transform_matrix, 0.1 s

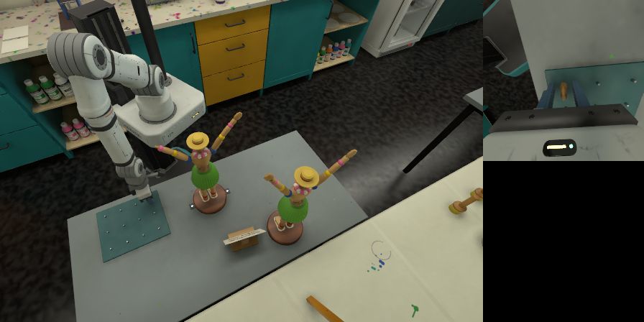R 271 -281 746, 0 0 -100, 90 -44 0, 35. Base. Camera 843 -414 1662, -35 46 -82, 79 61 1
matrix: 0.445 0.896 0.003 0.271 0.896 -0.445 0.000 -0.281 0.002 0.002 -1.000 0.746; gripper: 0.035
base: 0.000 0.000 0.000

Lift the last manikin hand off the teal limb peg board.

matrix: 0.445 0.896 0.003 0.271 0.896 -0.445 0.001 -0.281 0.002 0.002 -1.000 0.747; gripper: 0.000
